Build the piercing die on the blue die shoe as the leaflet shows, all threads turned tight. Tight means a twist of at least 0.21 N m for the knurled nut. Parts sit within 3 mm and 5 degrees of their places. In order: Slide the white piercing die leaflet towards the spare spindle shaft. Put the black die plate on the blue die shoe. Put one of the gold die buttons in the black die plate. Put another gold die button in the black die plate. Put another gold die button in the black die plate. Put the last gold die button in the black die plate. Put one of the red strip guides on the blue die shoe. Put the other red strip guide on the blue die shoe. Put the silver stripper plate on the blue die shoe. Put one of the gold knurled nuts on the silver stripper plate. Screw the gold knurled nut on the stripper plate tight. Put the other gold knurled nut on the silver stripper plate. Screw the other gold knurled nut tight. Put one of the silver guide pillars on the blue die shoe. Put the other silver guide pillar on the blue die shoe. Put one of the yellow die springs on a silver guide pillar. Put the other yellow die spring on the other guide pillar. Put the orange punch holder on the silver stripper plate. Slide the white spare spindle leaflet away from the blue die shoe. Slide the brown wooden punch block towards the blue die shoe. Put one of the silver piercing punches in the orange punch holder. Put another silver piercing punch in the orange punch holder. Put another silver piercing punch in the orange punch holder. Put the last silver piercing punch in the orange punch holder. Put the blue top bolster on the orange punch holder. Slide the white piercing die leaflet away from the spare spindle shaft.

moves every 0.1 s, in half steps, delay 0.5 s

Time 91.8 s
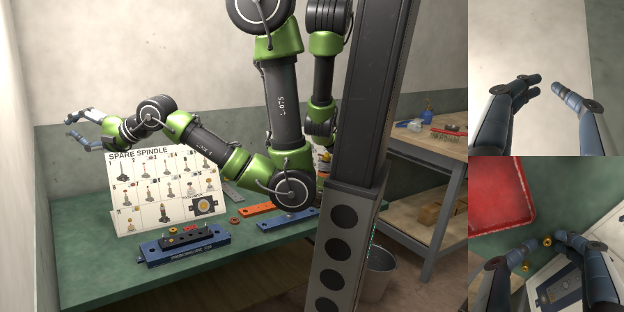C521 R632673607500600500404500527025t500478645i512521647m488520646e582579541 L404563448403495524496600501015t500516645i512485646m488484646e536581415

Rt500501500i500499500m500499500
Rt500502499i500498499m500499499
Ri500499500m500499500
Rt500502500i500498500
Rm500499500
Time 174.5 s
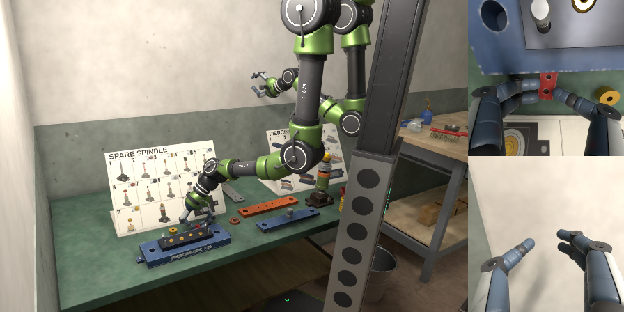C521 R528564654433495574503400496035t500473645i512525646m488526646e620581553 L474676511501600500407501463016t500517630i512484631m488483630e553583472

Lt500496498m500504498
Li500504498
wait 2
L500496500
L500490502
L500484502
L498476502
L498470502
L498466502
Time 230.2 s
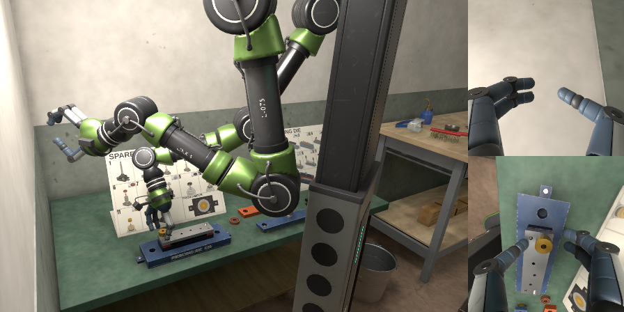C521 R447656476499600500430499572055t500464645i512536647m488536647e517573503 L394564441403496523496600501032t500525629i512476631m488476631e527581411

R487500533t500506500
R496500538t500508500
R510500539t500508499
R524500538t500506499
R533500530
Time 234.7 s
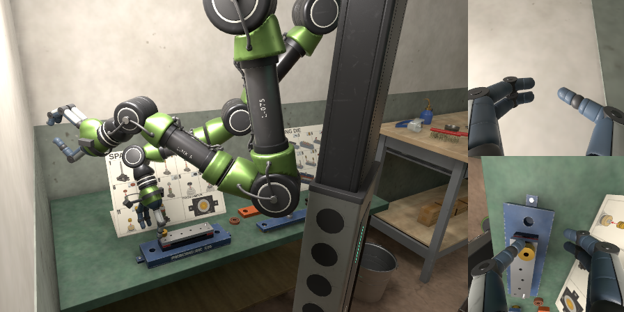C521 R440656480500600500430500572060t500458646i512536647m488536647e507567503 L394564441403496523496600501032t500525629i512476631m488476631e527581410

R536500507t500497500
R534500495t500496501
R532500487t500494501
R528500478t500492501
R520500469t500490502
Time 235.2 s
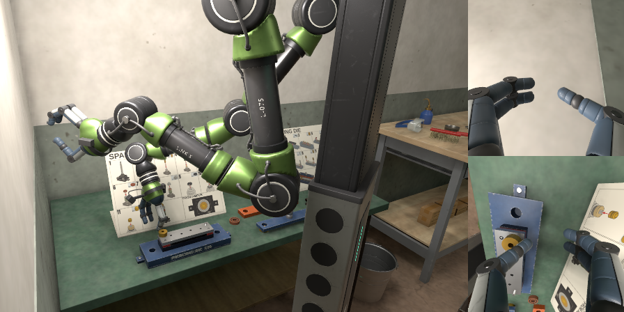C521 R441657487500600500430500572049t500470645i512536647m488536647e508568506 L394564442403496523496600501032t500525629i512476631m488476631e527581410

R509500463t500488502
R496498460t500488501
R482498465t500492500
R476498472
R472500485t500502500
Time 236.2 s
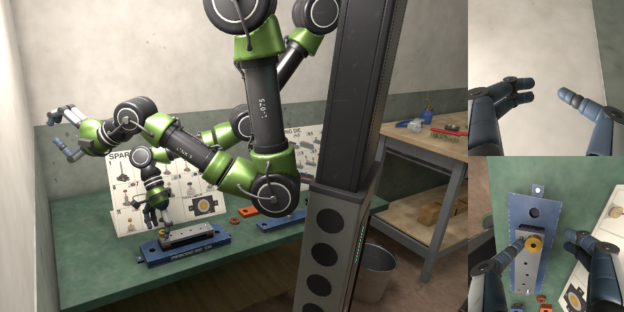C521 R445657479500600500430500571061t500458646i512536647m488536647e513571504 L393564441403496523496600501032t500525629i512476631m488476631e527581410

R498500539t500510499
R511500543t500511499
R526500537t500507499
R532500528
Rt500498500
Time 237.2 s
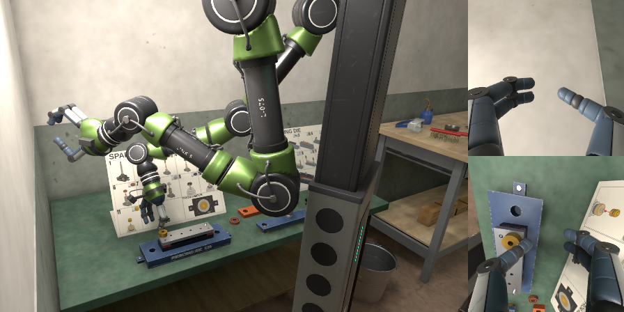C521 R441657487500600500430500572049t500470645i512536647m488536647e509569506 L394564442403496523496600501032t500525629i512476631m488476631e527581410

R510500498
R520500496t500491500
R529500490
R533500483t500490500
R529500473t500489501
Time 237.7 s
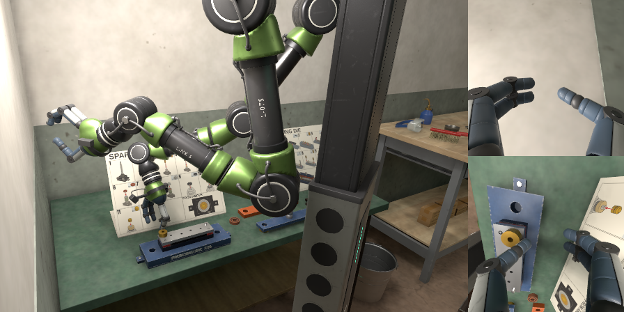C521 R442657488500600500430500571051t500468645i512536647m488536647e510569507 L393564441403496523496600501032t500525629i512476631m488476631e527581411

R521500465t500487501
R509500463
R496498464
R487500470t500501500
R481498477t500506500
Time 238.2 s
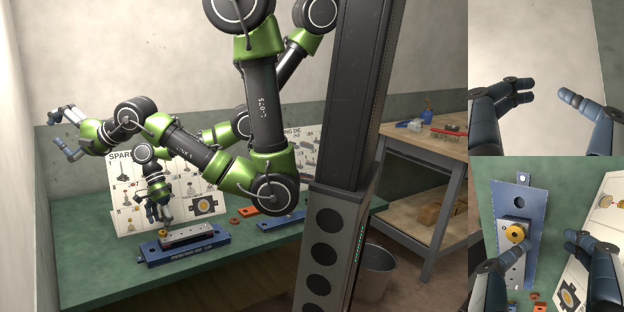C521 R446657487500600500430500571051t500467645i512536647m488536647e514572507 L394564442403496523496600501032t500525629i512476631m488476631e527581411

R475498487t500507500
R472498496t500506500
R471498506t500506500
R473498516t500507500
R479498525t500508499
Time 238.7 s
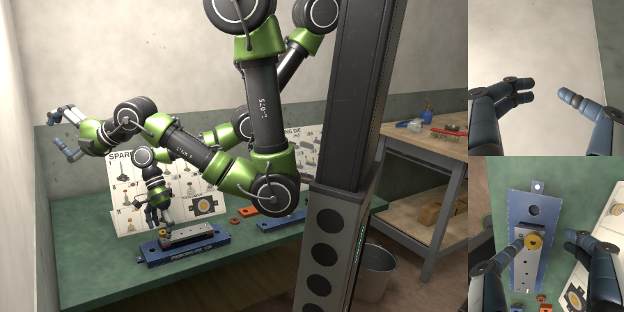C521 R446657480500600500430500571062t500457646i512536647m488536647e515572504 L394564441403496523496600501032t500525629i512476631m488476631e527581410

R487500533t500510499
R498500539t500511499
R511500543t500510499
R526500535t500505499
R532500526
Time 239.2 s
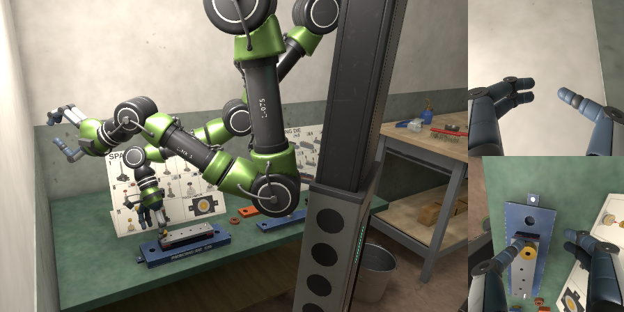C521 R440657479500600500430500571061t500458646i512536647m488536647e507567503 L394564441403496523496600501032t500525629i512476631m488476631e527581410

R533500513t500498500
R533500503t500496501
R531500493t500494501
R531500483t500492501
R525500474t500491501
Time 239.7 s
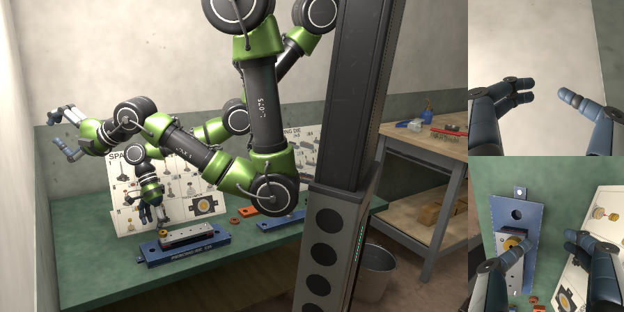C521 R440657486500600500430500572048t500470645i512536647m488536647e507567506 L394564442403496523496600501032t500525629i512476631m488476631e527581410

R517500466t500489502
R504500462t500488502
R490498461t500490501
R481500467t500495500
R473498477t500499500
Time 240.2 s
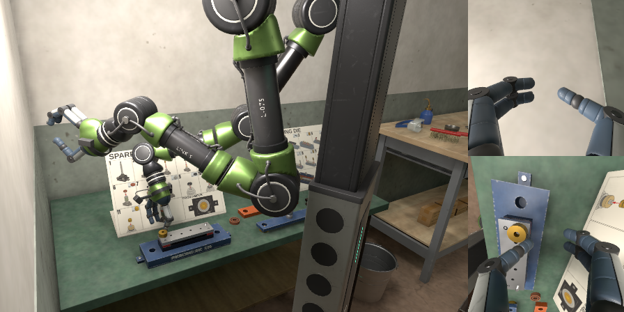C521 R446657487500600500430500571047t500471644i512536647m488536647e515572507 L393564442403496523496600501032t500525629i512476631m488476631e527581411

R471500490t500503500
R471498500t500505500
R473498510t500506499
R477498519t500507499
R482498528t500508499
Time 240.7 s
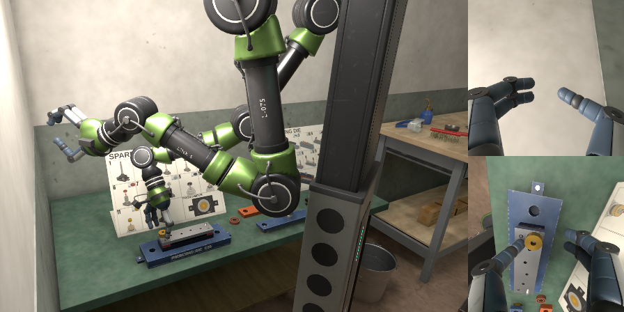C521 R446657479500600500430500571061t500458646i512536647m488536647e514572504 L394564441403496523496600501032t500525629i512476631m488476631e527581410

R491498537t500510499
R502498540t500511499
R518500539t500508499
R529500533
R533500522
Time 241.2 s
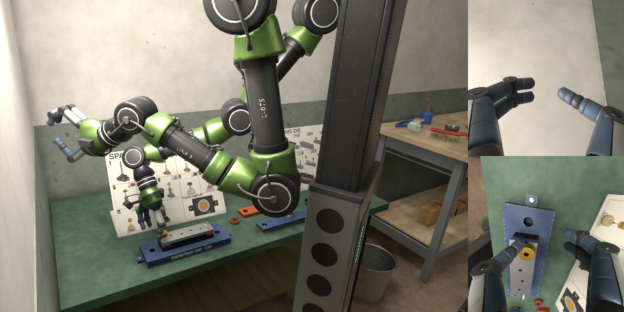C521 R440657479500600500430500572061t500458646i512536647m488536647e506567503 L394564441403496523496600501032t500525629i512476631m488476631e527581410

R534500507t500498500
R534498497t500497501
R532498489t500495501
R531500481t500493501
R531500475t500490501
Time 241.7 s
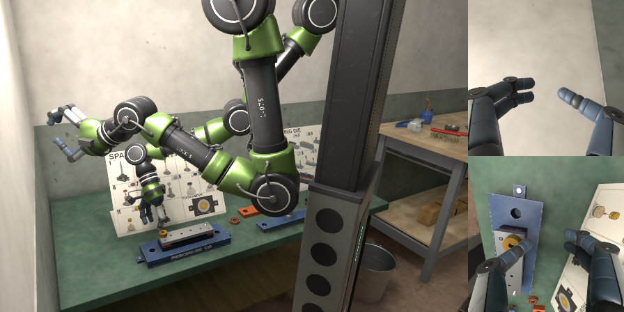C521 R441657487500600500430500572049t500469645i512536647m488536647e508568506 L394564442403496523496600501032t500525629i512476631m488476631e527581410

R530500469t500487502
R526500458t500484502
R515502446t500488501
R506502450t500499500
R501500467t500504500
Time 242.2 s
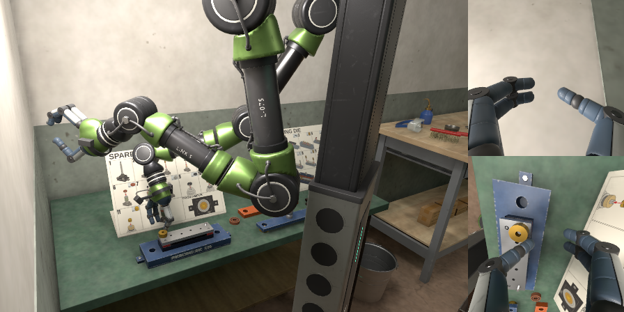C521 R446657486500600501430499571045t500474644i512536647m488536647e515572507 L393564442403496523496600501032t500525629i512476631m488476631e527581411

hold
hold
hold
Rt500504500i500496500m500495500
Rt500505500i500495500
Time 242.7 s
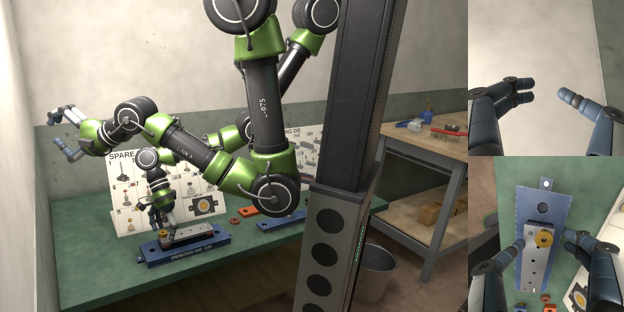C521 R450657477500600501430499571059t500459646i512536647m488536647e519574504 L394564441403496523496600501032t500525629i512476631m488476631e527581410

Rt500505500i500495500m500495500
Rt500506500i500495500m500495500
Rt500506500i500495500m500494500
Rt500506500i500494500m500494500
Rt500506500i500495500m500494500
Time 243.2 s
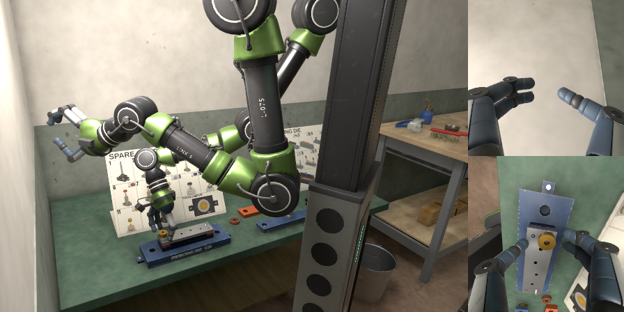C521 R450657476500600500430500571052t500464646i512534647m488534647e518574503 L394564441403496523496600501032t500525629i512476631m488476631e527581410

Rt500506500i500495500m500494500
Rt500506500i500494500m500494500
Rt500506500i500494500m500494500
Rt500506500i500494500m500494500
Rt500501500i500494500m500494500
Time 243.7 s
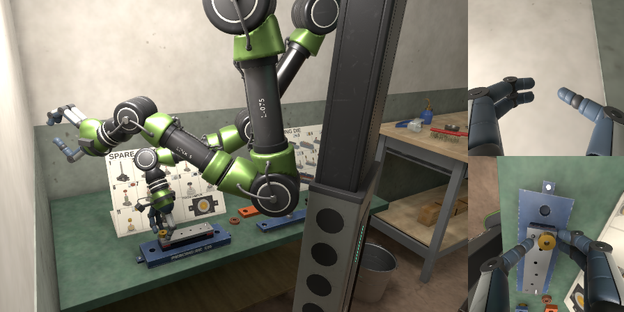C521 R450657476500600500430500571035t500473646i512526647m488526647e518574503 L394564441403496523496600501032t500525629i512476631m488476631e527581411

Rt500507497i500495498m500495498
Rt500518492i500487495m500487495
Rt500528486i500480491m500480491
Rt500530484i500477490m500477490
R502498502
Rm500477489
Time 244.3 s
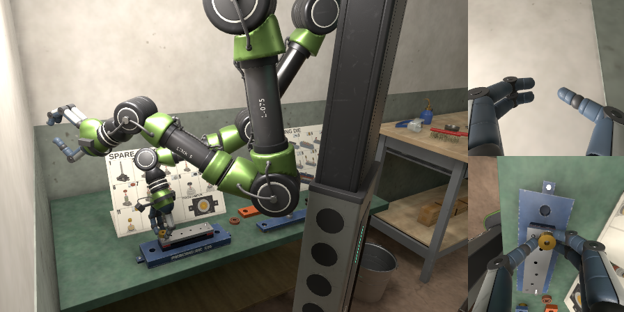C521 R450657476500600500430500571021t500480646i512519647m488518648e518574503 L394564441403496523496600501032t500525629i512476631m488476631e527581411

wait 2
R502498502500512500500
R502498502500526500500
R502498502500540500500
R502498502498548500500
R502498502498556500500
R502498502498560500500
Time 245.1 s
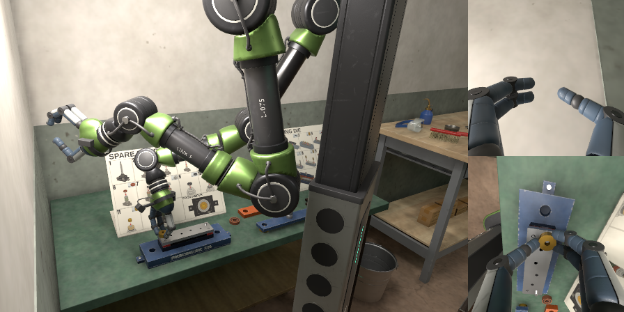C521 R450658476500600500430499571017t500483645i512517646m488516646e518574503 L394564441403496523496600501032t500525629i512476631m488476631e527581411

R502498502500562500500
R500498502500562500500
R500498502500560500500
R500498502500560500500
R502496502498556502500
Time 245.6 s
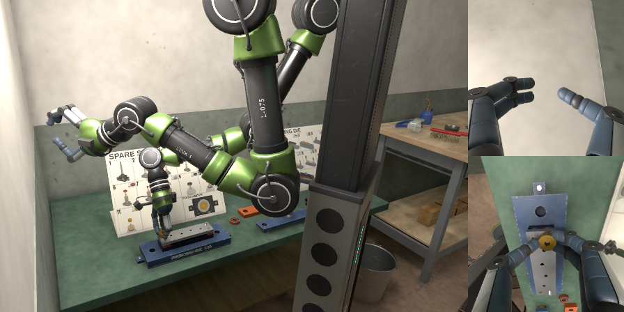C521 R450658476500600500451500587017t500483645i512517646m488516646e523576505 L394564441403496523496600501032t500525629i512476631m488476631e527581411

R502498502498554502500
R502498502500550502500
R502498502500544500500
R502498502500536500500
R502498502500528500500
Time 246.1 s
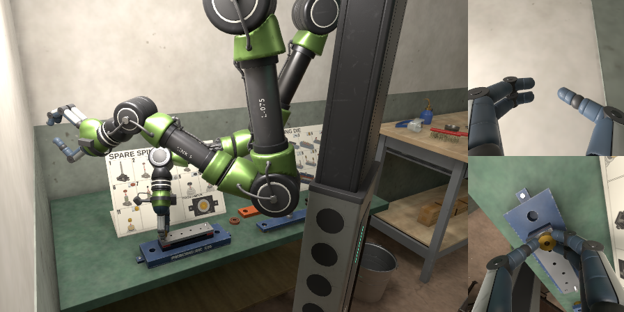C521 R449658476500600501491499600016t500482645i512516646m488516646e530579506 L394564441403496523496600501032t500525629i512476631m488476631e527581411

hold
hold
hold
hold
R504498501498510500500
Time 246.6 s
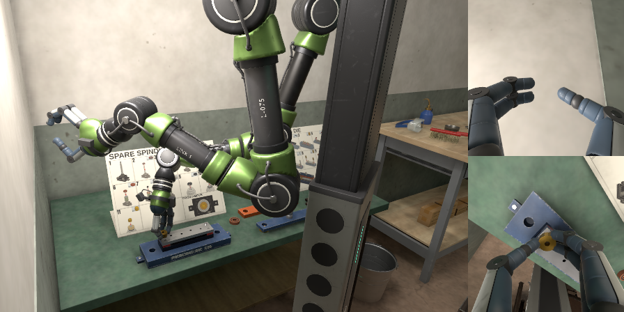C521 R449658476500600501524499597017t500483645i512516646m488517646e536581507 L394564441403496523496600501032t500525629i512476631m488476631e527581411

R504498501498516500500
R504498501500522500500
R504498501500526500500
R504498501500528502500
R504498501500530500500t500528486i500480491m500474489
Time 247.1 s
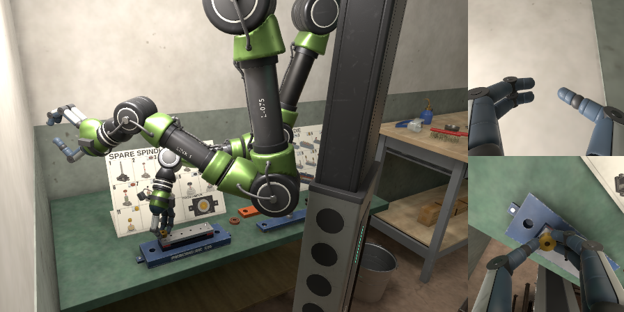C521 R449658476500600501530499595017t500483645i512516646m488517646e537581507 L394564441403496523496600501032t500525629i512476631m488476631e527581411

R506498501500530500500
R508498500500530500500
R508498498500528500500i500484492m500472487
R508498498500528500500
R508498498500526500500
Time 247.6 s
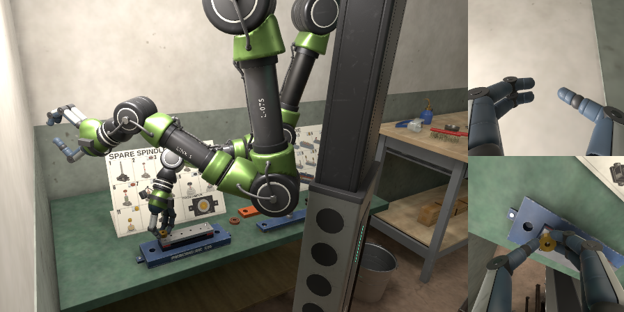C521 R449657476500600500544500590016t500483644i512514646m488519647e539581507 L393564441403496523496600501032t500525629i512476631m488476631e527581411

R508498498500526500500
R508498498500522500500
R509498496500520500500
R509498496500518500500
R509498496500514500500
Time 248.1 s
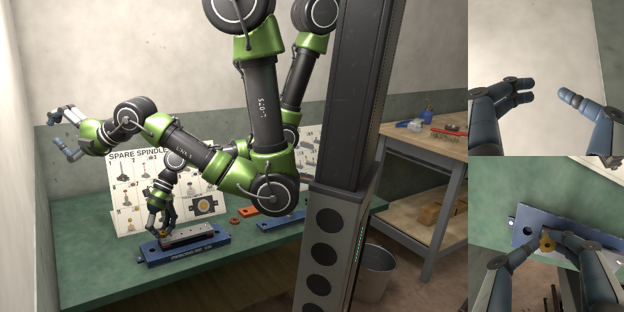C521 R448657476500600501561500579015t500483644i512512645m488519647e542582507 L393564441403496523496600501032t500525629i512476631m488476631e527581411

hold
Ri500487493m500471486
hold
hold
Rt500514494i500493497m500484494
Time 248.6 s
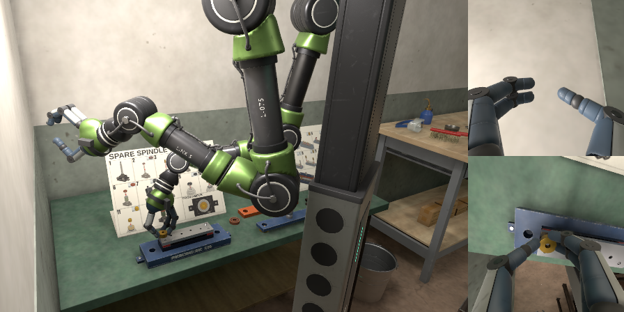C521 R448658477500600501571500570015t500483644i512511645m488519647e543582507 L393564442403496523496600501032t500525629i512476631m488476631e527581411

Rt500499500i500499500m500499500
Rt500498500i500502500m500501500
Rt500498500i500503500m500502500
R509498496t500497500i500504500m500503500
R509498496500502498500t500492500i500512500m500507499
Rt500492500i500515500m500505499
Rt500495501i500513501m500503500
Ri500505501
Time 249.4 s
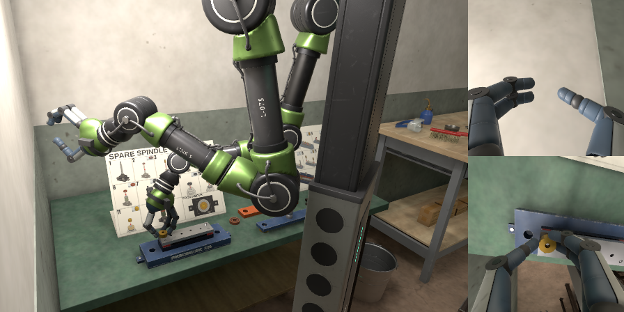C521 R448657477500600501573500569019t500480645i512512646m488522647e544582507 L394564442403496523496600501032t500525629i512476631m488476631e527581411

hold
hold
Ri500499500
hold
hold
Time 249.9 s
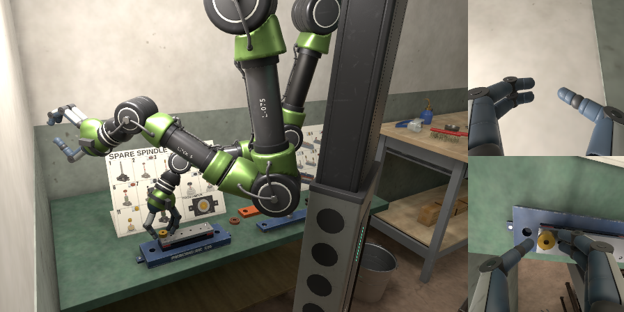C521 R450657476500600501573499568038t500472645i512528646m488527647e544582507 L394564441403496523496600501032t500525629i512476631m488476631e527581410

R502478500
R501454504t500499500i500501500m500501500
R501430524505498503500
R503418551509494506500
R504418579519492510500
R507424599523490513500
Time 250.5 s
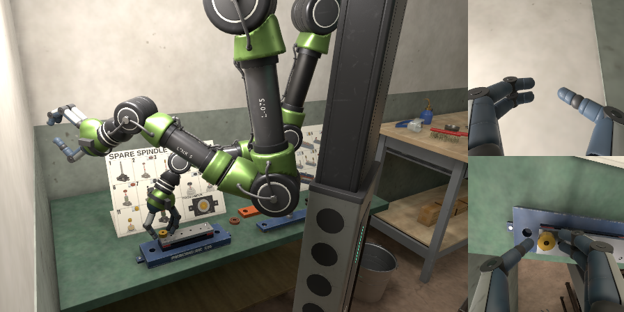C521 R449657476500600501573499568038t500472646i512527646m488527647e544582507 L394564441403496523496600501032t500525629i512476631m488476631e527581411

R513432610527488513500
R518436613529486512500
R526436611531484512500
R530436610533482511500
R535432607535480511500
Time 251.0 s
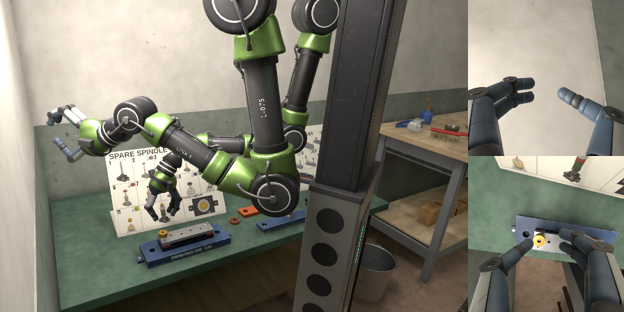C521 R449643485496600507571498570040t500471646i512528647m488528647e548583509 L394564441403496523496600501032t500525629i512476631m488476631e527581411

R540430604537480511500
R545426599539478510500
R549422594540474508500
R553418587542470505500
R558414580544466505500
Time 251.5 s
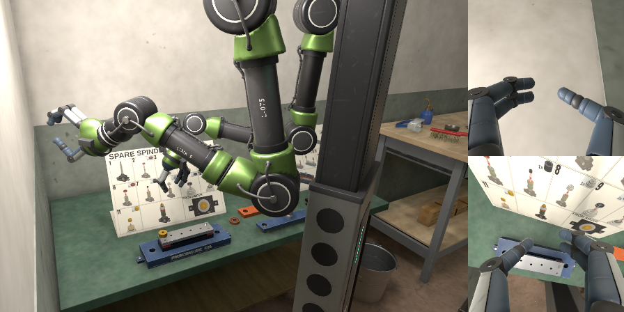C521 R453629509485595526564489576040t500471646i512528647m488528647e557584511 L394564441403496523496600501032t500525629i512476631m488476631e527581411

R559410567546462503500
R558410553547456502500
R555412535547452500500
R547420519543452499500
R536436507535458499500
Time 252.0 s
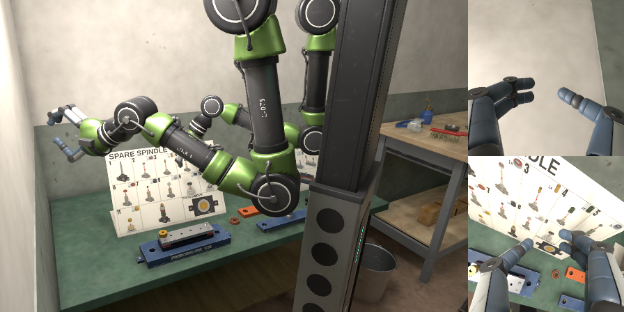C521 R463613529473584547550470581040t500471646i512528647m488528647e569583510 L394564441403496523496600501032t500525629i512476631m488476631e527581411

R524452499526468499500
R514472497516480499500
hold
hold
hold
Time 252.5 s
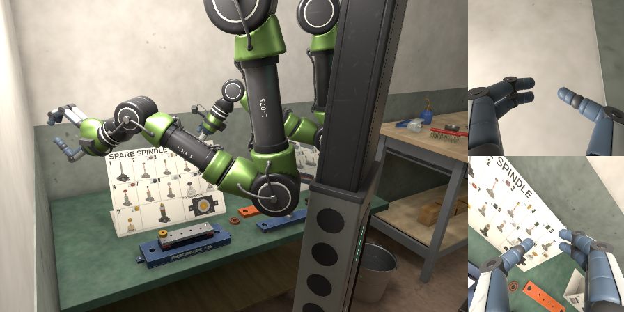C521 R473595538454566559524445580040t500471646i512528647m488528647e581581508 L394564441403496523496600501032t500525629i512476631m488476631e527581411

hold
hold
B501500500
B508495500
B520487500
B533479500
